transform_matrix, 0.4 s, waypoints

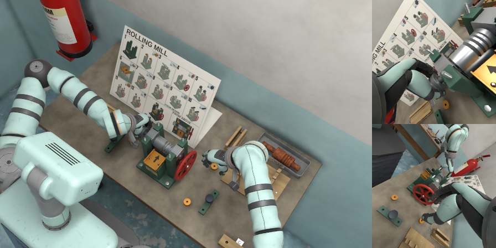R 468 -206 203, 0 1 -100, 0 100 1, 36, tips 13 15 104, 18 64 105, 4 63 105. L 467 88 124, 0 2 -100, -100 -1 0, 33, tips 13 -17 104, 18 -62 105, 3 -63 106. Base. Camera 16 -444 1335, 40 31 -86, 60 -80 -1
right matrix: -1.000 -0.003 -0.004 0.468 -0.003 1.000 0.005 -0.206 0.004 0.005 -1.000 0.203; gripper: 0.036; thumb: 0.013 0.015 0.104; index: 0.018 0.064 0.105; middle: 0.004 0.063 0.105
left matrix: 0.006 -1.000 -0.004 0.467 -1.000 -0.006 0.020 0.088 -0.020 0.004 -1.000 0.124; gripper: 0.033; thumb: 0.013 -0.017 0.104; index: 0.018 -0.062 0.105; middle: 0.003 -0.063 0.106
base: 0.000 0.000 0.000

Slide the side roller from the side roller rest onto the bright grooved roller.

right matrix: -1.000 -0.003 -0.018 0.468 -0.003 1.000 0.004 -0.206 0.018 0.004 -1.000 0.203; thumb: 0.013 0.014 0.104
left matrix: 0.005 -1.000 -0.003 0.466 -1.000 -0.005 0.020 0.077 -0.020 0.003 -1.000 0.124; gripper: 0.019; thumb: 0.017 -0.049 0.092; index: 0.017 -0.040 0.099; middle: 0.004 -0.050 0.102
